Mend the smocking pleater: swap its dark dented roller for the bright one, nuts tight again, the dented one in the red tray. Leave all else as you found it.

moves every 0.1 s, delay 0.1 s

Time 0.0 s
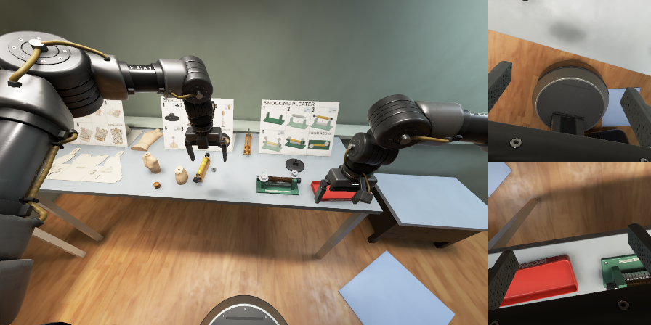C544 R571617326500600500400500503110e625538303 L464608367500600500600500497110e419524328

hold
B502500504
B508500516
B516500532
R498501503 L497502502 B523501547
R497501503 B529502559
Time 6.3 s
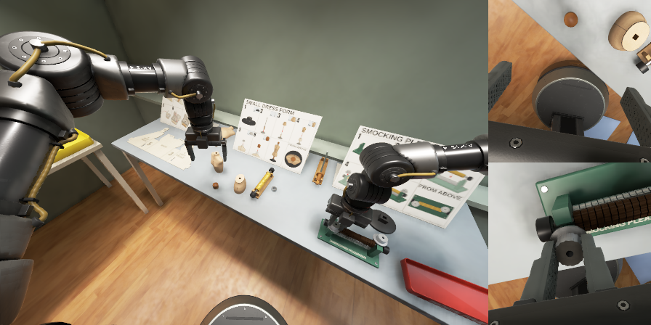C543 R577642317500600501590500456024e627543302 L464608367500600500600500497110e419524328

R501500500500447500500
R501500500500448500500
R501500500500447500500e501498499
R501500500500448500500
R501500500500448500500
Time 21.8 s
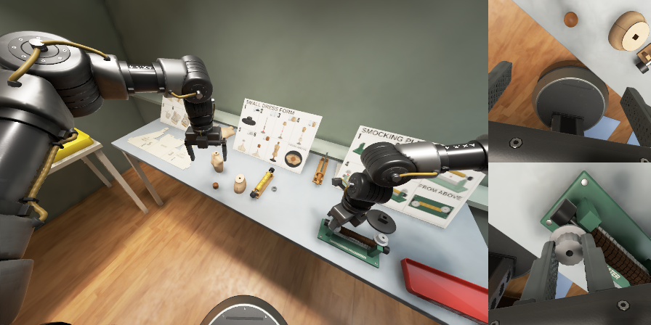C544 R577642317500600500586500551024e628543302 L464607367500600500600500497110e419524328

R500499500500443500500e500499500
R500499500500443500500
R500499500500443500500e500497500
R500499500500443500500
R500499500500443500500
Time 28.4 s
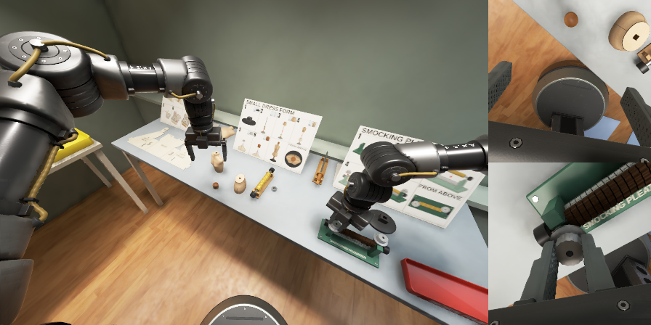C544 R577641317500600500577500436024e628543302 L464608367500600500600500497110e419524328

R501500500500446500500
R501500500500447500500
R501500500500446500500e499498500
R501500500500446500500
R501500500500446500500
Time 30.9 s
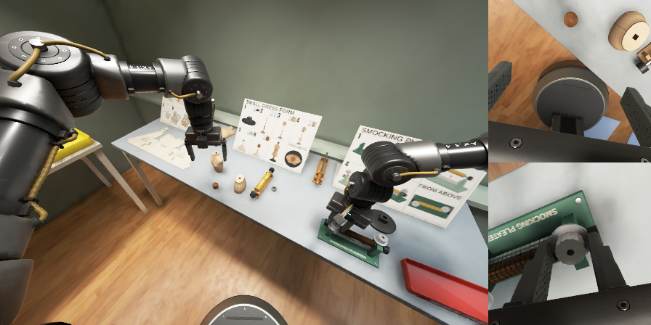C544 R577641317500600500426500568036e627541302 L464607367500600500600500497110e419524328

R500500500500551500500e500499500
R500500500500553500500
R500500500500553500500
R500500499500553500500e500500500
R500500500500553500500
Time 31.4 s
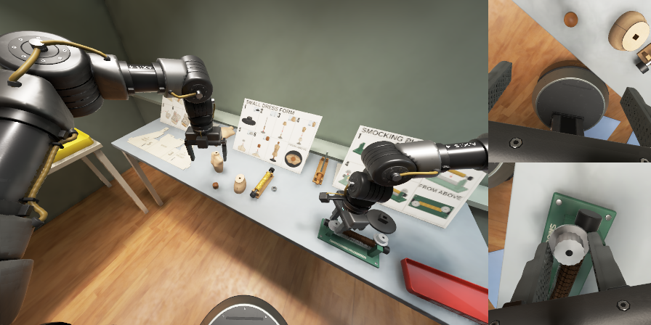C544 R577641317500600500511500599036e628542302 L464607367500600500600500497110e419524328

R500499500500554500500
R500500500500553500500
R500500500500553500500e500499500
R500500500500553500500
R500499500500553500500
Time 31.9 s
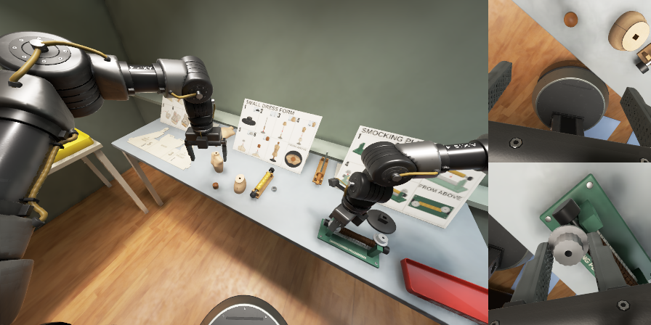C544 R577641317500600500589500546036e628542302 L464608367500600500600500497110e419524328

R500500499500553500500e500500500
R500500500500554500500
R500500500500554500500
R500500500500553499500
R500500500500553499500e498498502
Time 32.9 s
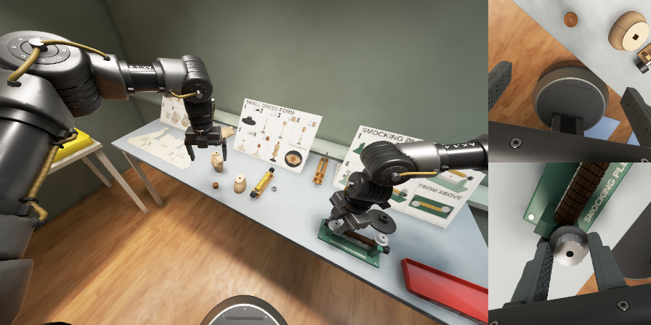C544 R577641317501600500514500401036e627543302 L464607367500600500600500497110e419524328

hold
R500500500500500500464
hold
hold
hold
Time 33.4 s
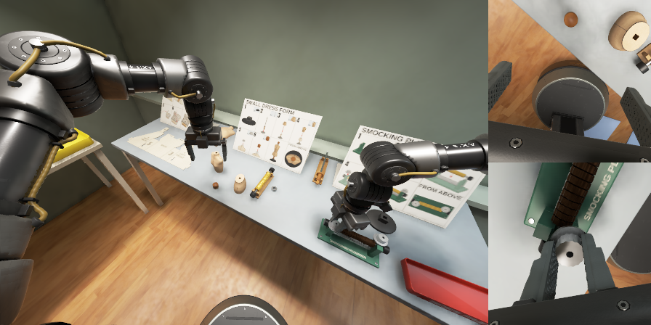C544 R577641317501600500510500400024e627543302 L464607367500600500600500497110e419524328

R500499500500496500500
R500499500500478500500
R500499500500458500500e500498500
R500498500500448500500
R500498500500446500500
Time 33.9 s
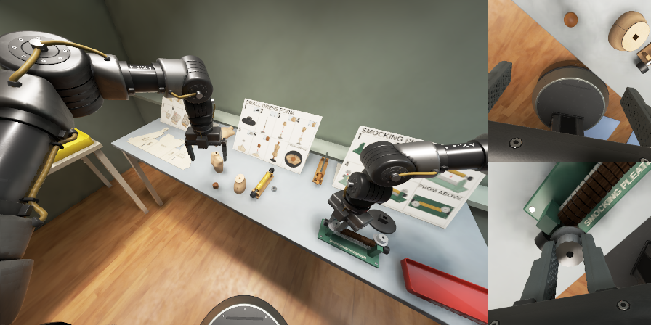C544 R577641317500600500549500413024e627543302 L464608367500600500600500497110e419524328

R500497500500446500500e500497499
R500497499500446500500
R500496499500446500500
R500496499500445500500e502496498
R500496499500446500500e500495499
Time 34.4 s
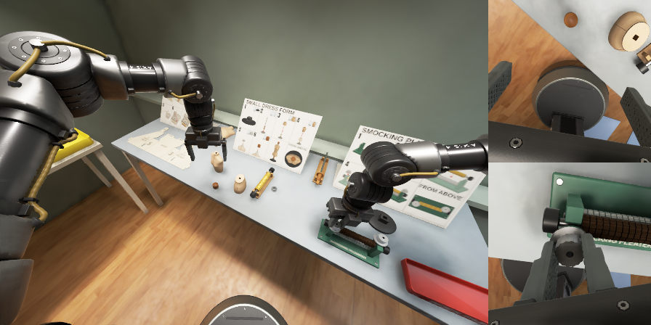C544 R577641317500600501600500493024e628543301 L464608367500600500600500497110e419524327

R501496499500446500500e499496499
R501496499500446500500e501497498
R501496499500446500500e502497498
R501496499500446500500e500497499
R501496499500446500500e500497499
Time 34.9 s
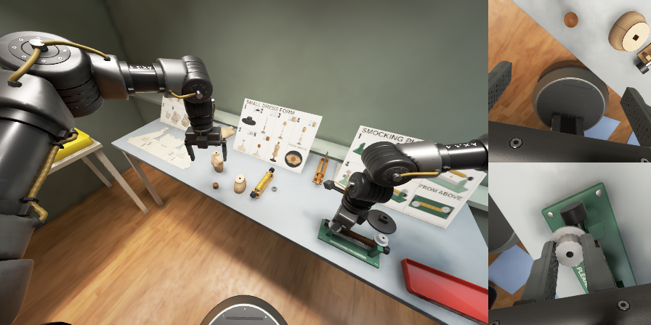C544 R576641317499600500551500586024e628542301 L464608367500600500600500497110e419524328

R501496500500446500500e500497499
R501496500500446500500e500497499
R502496500500446500500e499496499
R502496500500447500500
R502496500500447500500
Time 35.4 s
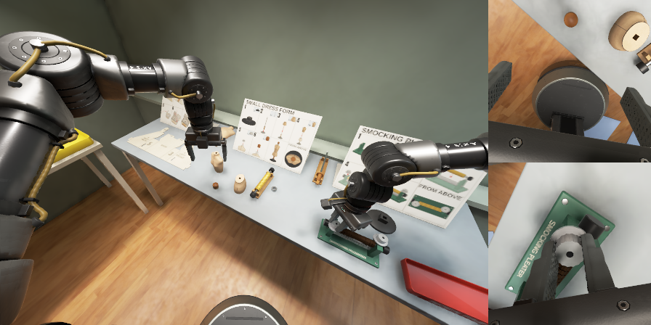C544 R576641317499600500456500590024e627541302 L464607367500600500600500497110e419524328

R502496500500449500500
R501496500500468500500
R501499500500488499500
R501500500500498499500
hold
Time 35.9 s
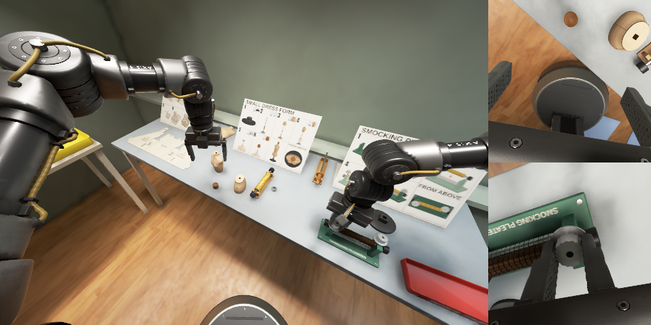C544 R577640317500600499419500559024e628541302 L464607367500600500600500497110e419524328

R501499500
R501495500
R500490501500503500500
R498486502500515500500e498487499
R494485504500528500500e496485501
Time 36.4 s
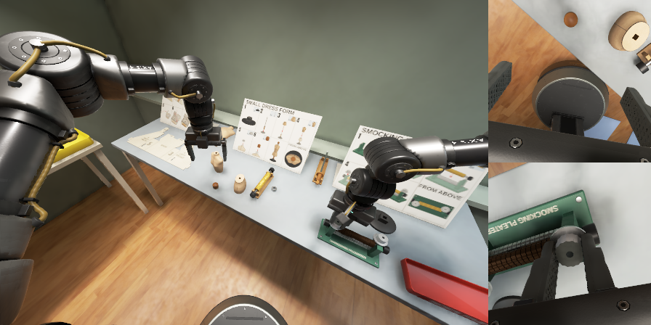C544 R577637317500600499422500562024e628540301 L464607367500600500600500497110e419524328

R488489510500539500500
R481495516500547500500
R477501520500552500500
R477504520500554500500e478502519
R479510518500554500500e479506518
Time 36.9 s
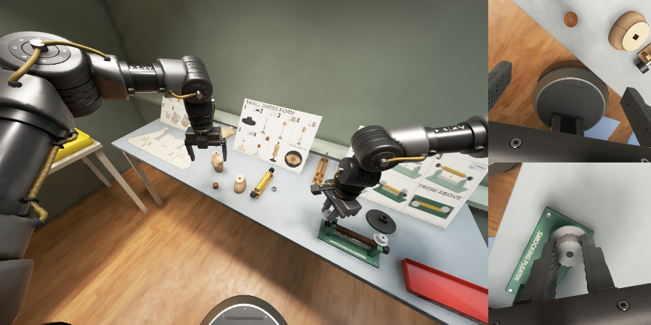C544 R568634324500600499490500600024e621536307 L464608367500600500600500497110e419524328

R483516515500554500500e482513516
R488523510500554500500e486520513
R494528505501554500500
R497530502501554499500
R499530501500554500500
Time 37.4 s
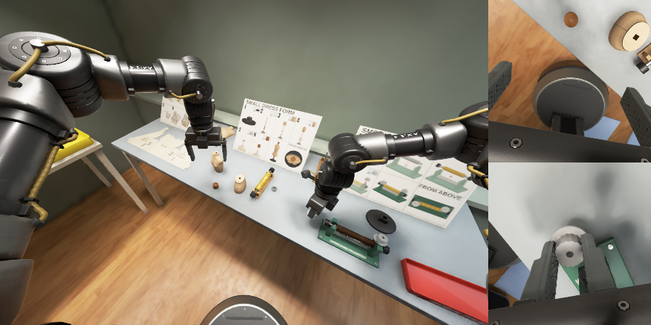C544 R562646330500600500578501562024e612544314 L464608367500600500600500497110e419524328

R500529500500552500500
R501527500500546500500e499523502
R500522500500529499500e497516502
R500515500500511499518e497510502
R499508499501502500500
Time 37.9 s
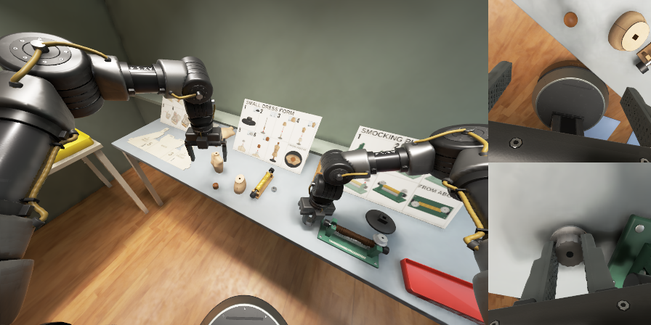C544 R562660330500600499600500493024e611558316 L464608367500600500600500497110e419524328

R500502499
hold
hold
hold
R499487500500505500500
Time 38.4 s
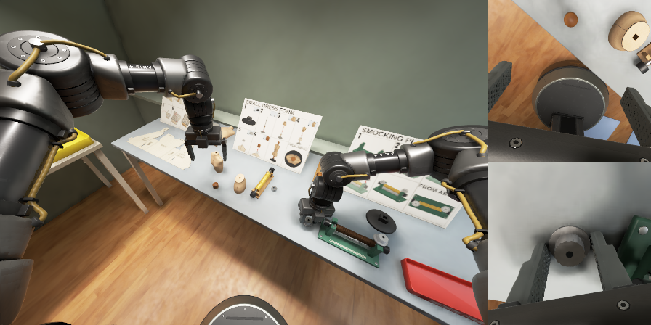C544 R562660330500600500600500492042e611558316 L464607367500600500600500497110e419524328

R500473500500512500500
R500463500500529500500
R502458498500545500500e507473494
R508459495499552500500e511473490
R516463492499552500500e519477484
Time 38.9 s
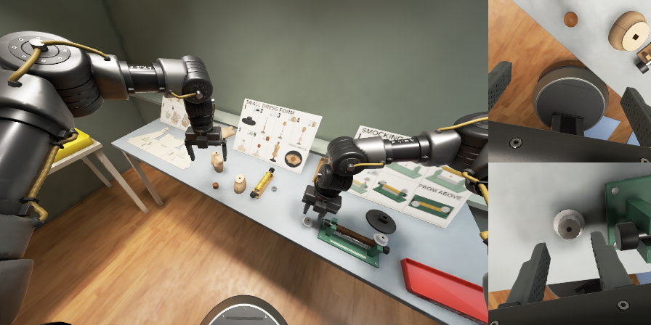C544 R562644330500600500584501446042e614550314 L464608367500600500600500497110e419524328

R526472487499552500500e525484478
R533480484500553500500e529482473
R538490481500554500500e531487469
R540494479499556500500e534495465
R541497479499556500500e534503462
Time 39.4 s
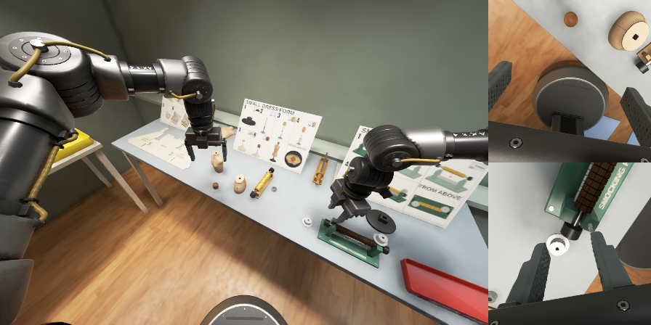C544 R578633322499600501501501400042e627540301 L464608367500600500600500497110e419524328

R542497480500556500500e534505458
R541498479500556500500e532506456
R540497479499554500500
R536498481499550500500
R533498484500545499500
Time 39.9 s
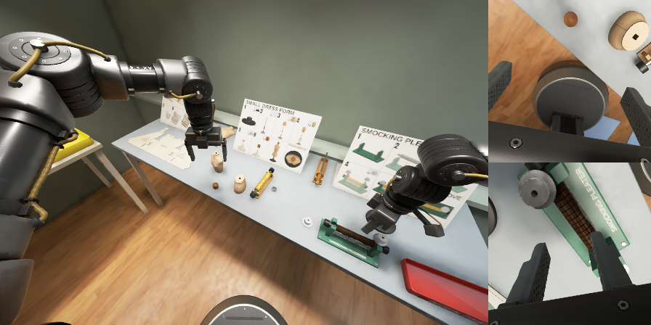C543 R600632311499600500415500447042e645543279 L464608367500600500600500497110e419524328

R527498487500536499500
R520498490500528500500
R511499494500516500500
R504500498
hold
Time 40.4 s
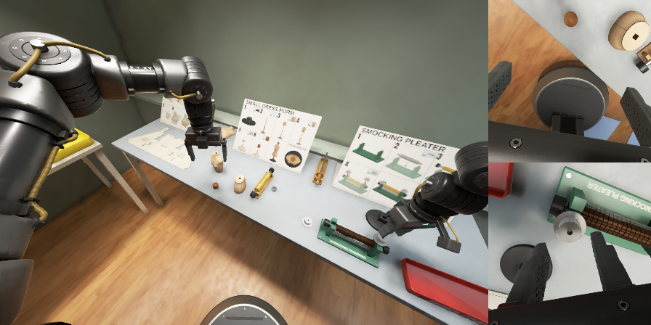C543 R610631305500600501400500496042e651547264 L464608367500600500600500497110e419524328

hold
R500508500499506500500
R500517499499512500500
R500521499499513500500e498503506
R499520500500511500500
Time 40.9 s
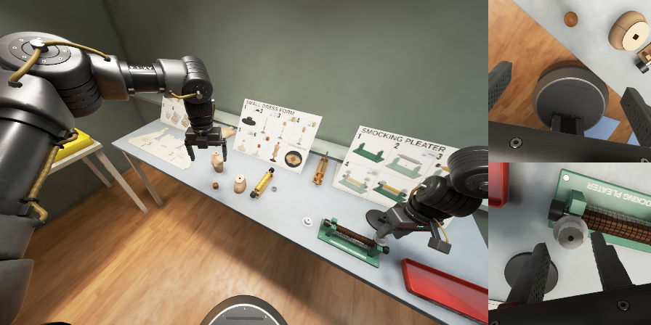C543 R611636305500600500400500507042e651548265 L464608367500600500600500497110e419524328

R499516501500507500500
R499512500
R500507499
hold
hold
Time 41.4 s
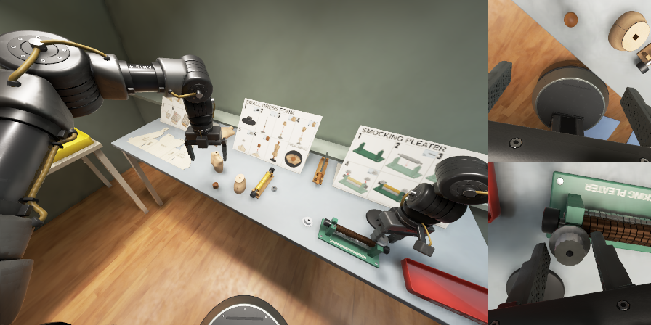C544 R610642305500600499401500515042e650550267 L464607367500600500600500497110e419524328

R500499500500500500460
R500500500500500499460
R500500500500500499463
R500500500500500500500
hold
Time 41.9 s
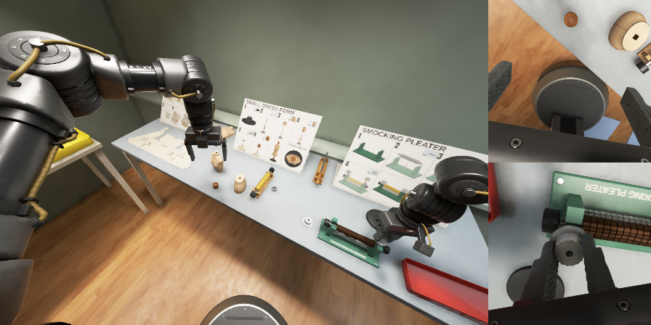C544 R610642305500600499401500515024e650550267 L464607367500600500600500497110e419524328

hold
R500500500500477500500
R500500500500454500500
R500500500500444500500
R500500500500443500500e500496501
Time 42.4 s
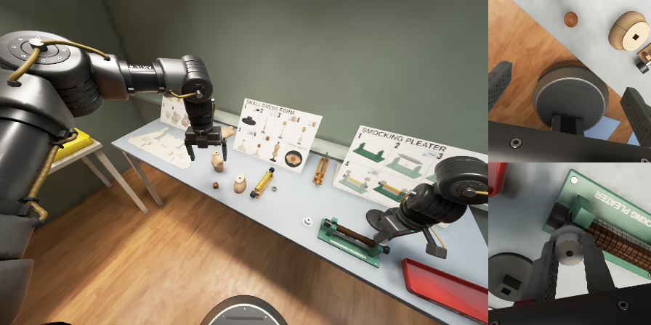C544 R610642305500600499404500473024e650550267 L464607367500600500600500497110e419524328

R500500500500444500500
R500500500500444500500
R500500500500444500500
R500500500500444500500
R500500500500444500500e500499499
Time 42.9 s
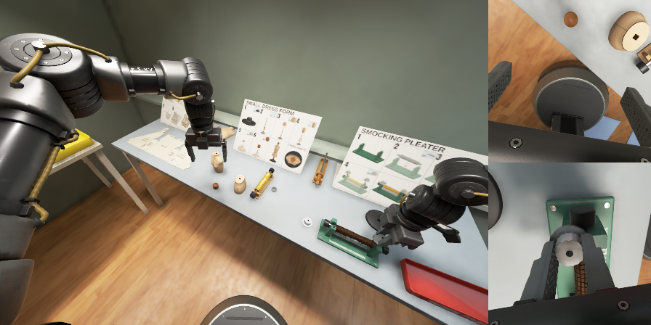C544 R610643305501600500484500401024e650551267 L464608367500600500600500497110e419525328

R500500500500444500500
R500500500500444500500
R500500500500444500500e500498500
R500500500500444500500
R500500500500444500500
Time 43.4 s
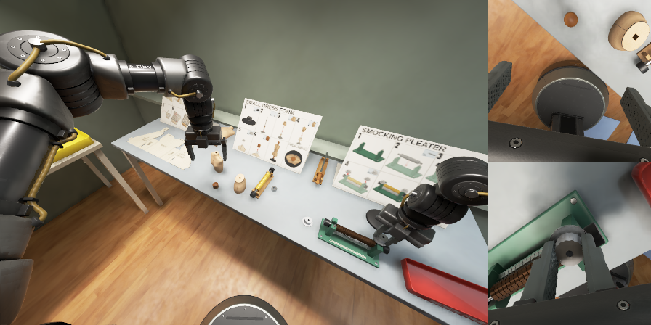C543 R610642305500600501576500435024e650550267 L464607367500600500600500497110e419524328

R500500500500444500500
R500500500500444500500e500498500
R500500500500445500500
R500500500500445500500
R500500500500444500500
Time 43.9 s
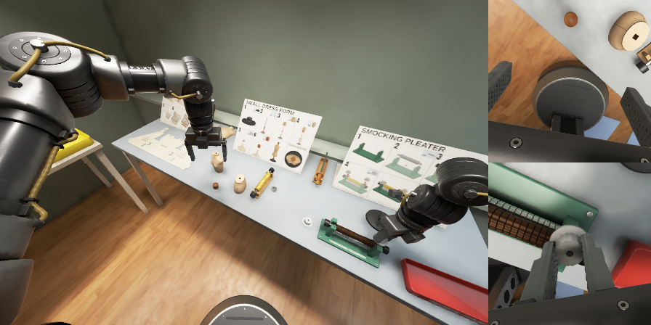C543 R610642305500600500598500521024e651550266 L464608367500600500600500497110e419524328

R500500500500443500500e499499501
R500500500500443500500
R500500500500445500500
R500500500500444500500e499498502
R500500500500444500500
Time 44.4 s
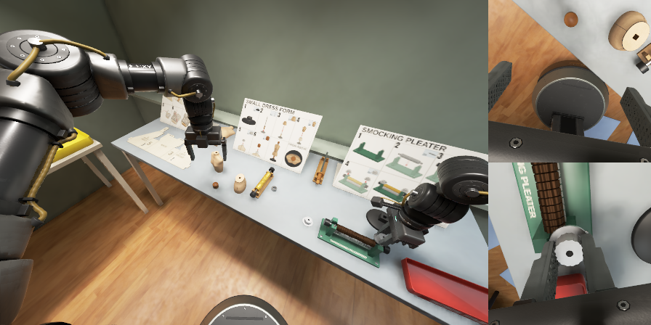C544 R610641305499600500532500595024e651549266 L464607367500600500600500497110e419524328

R500500500500445500500
R500500500500448500500e499497502
R500500500500466500500
hold
hold
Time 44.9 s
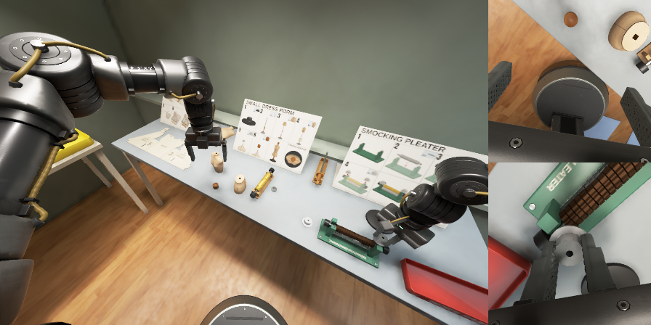C543 R610642305500600499453500588024e650549267 L464608367500600500600500497110e419524328

hold
R500500500500500500512
hold
hold
hold
R500500500500512500500
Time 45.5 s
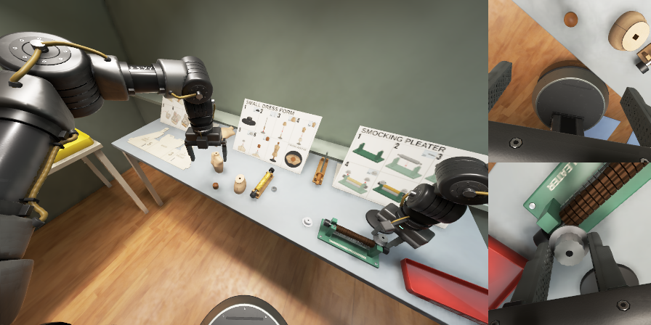C544 R610642305500600499453500588036e650549267 L464608367500600500600500497110e419524328

R499500500500532500500
R499500500500548500500
R500499500500553500500
R500500500500553500500
R500500499500553500500e500499499
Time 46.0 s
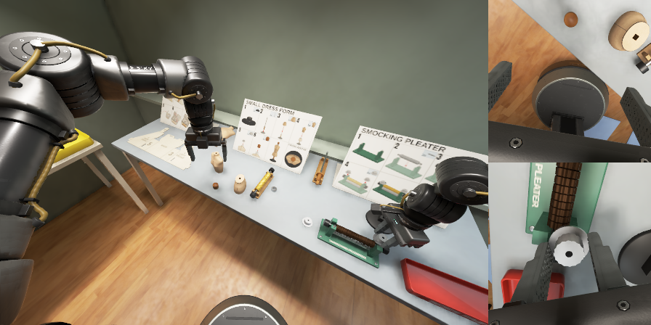C544 R610642305499600500521501598036e650550267 L464608367500600500600500497110e419524328

R500500499500553500500
R500499500500553500500
R500500500500553500500
R500500500500554500500e499497501
R500500500500554499500
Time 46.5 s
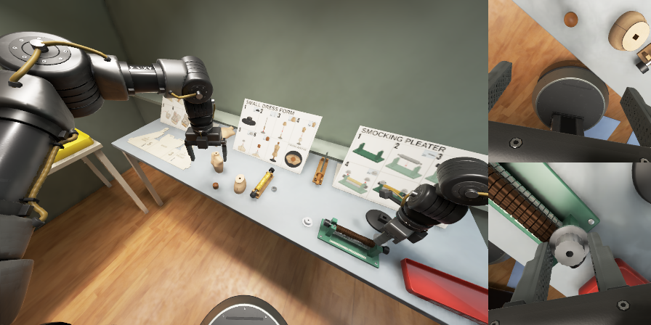C544 R610642305499600500593501537036e651550266 L464608367500600500600500497110e419524328

R500499501500553499500
R500500500500553500500
R500500500500553500500
R500500500500553500500
R500500500500553500500e500499500
